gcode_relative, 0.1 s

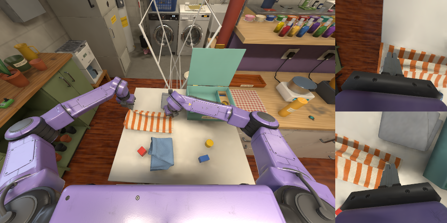R 516 -17 63, 29 12 -95, 38 -92 0, 2. L 569 241 61, 12 -1 -99, -11 -99 -1, 2. Base. Head 0 55. Camera 122 0 651, 57 0 -82, 0 -100 0

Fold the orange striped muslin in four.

T1 G91 G1 X2.3 Y2.0 Z-2.8 A0.0 B0.0 C0.2 S0.8
T2 G91 G1 X2.9 Y1.9 Z-3.2 A-0.1 B0.5 C-0.6 S0.7
